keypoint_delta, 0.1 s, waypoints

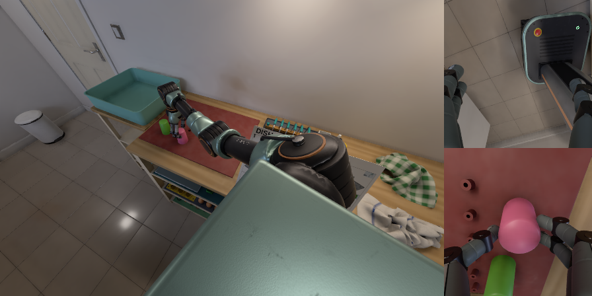R -223 584 585, 0 100 0, -26 0 -96, 43, tips 0 -30 145, 12 30 146, -12 30 147. L -237 735 -217, 6 100 -1, 75 -4 66, 126, tips 0 75 145, 12 -74 147, -12 -74 147. Base. Head -50 51. Camera 1522, 0 78 63, 100 0 0

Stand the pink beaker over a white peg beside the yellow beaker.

R500485500496500486504500514t500511498i500492498m500491498 L502499500498501501498500501 B500500500 E504500
